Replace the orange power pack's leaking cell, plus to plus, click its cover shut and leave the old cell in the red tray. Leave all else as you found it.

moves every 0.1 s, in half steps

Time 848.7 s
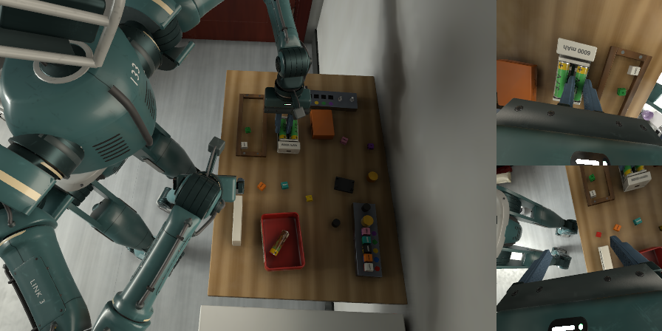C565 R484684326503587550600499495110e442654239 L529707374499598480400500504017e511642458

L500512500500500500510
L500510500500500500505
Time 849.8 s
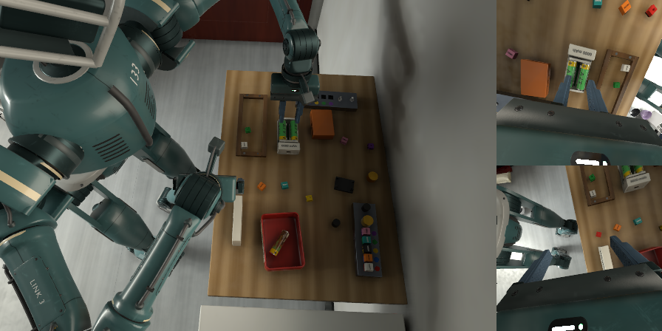C565 R484684326503586550600499495110e442654239 L535694375499597475400500503034e509640460

L611502519463494502534
L604518519467496500500
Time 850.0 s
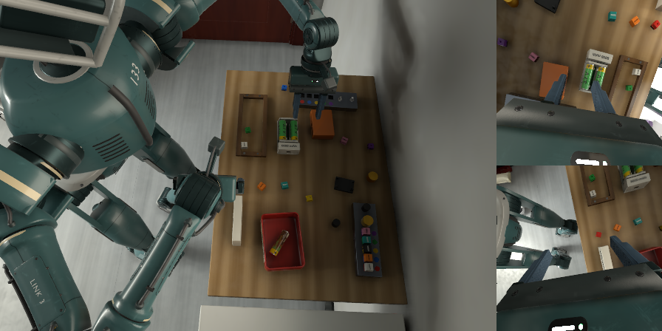C565 R484684326503587550600499495110e442654239 L546694377499592462400499501052e507642462

L577526513475496498500e496504502
L550526508484498499500
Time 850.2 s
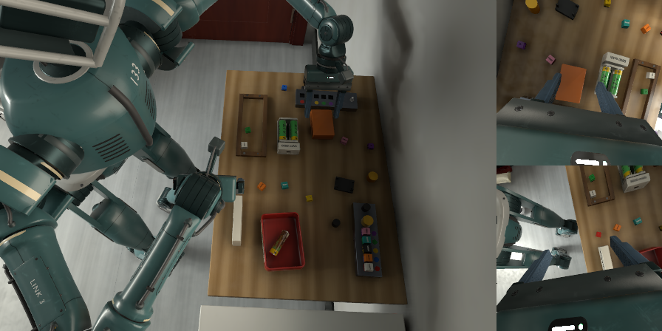C565 R484684326503587550600499495110e442654239 L555697379499588453400499500068e506643462

L524514503
hold
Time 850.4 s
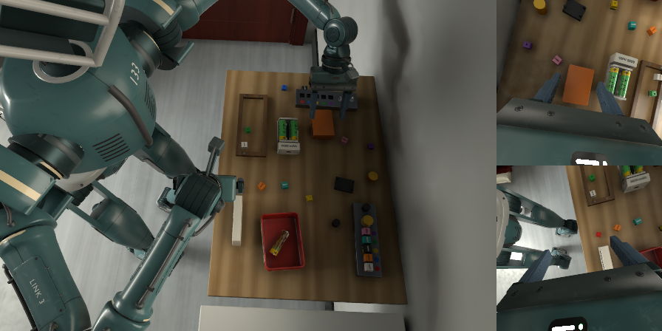C565 R484684326503587550600499495110e442654239 L558699380499587450400499500068e507643462

L500500500
hold
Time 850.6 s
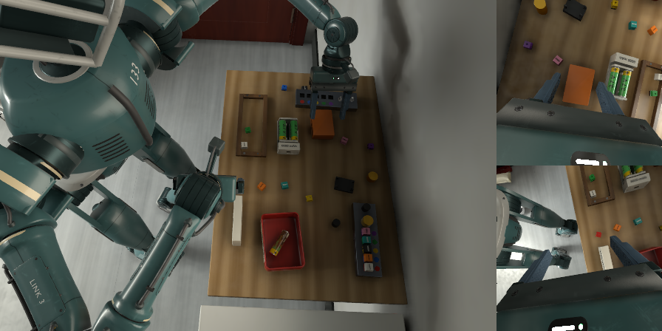C565 R484684326503587550600499495110e442654239 L558699380500587451400499500068e507643462

L498504499
L496518500498498499500
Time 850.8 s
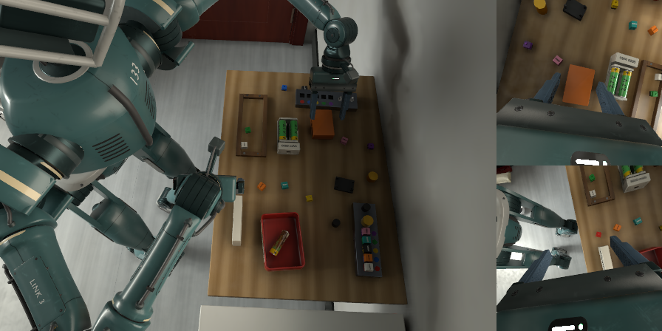C565 R484684326503587550600499495110e442654239 L558699379500587451400500500068e507643462

L492536502
L493542500498500499500
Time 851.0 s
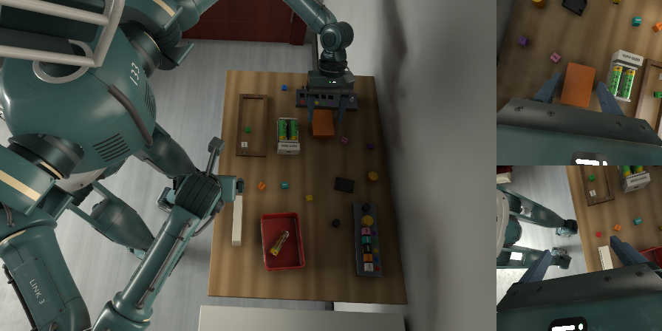C565 R484684326503587550600499495110e442654239 L557704380500587450400500499068e506644462

L498538499
L500532500
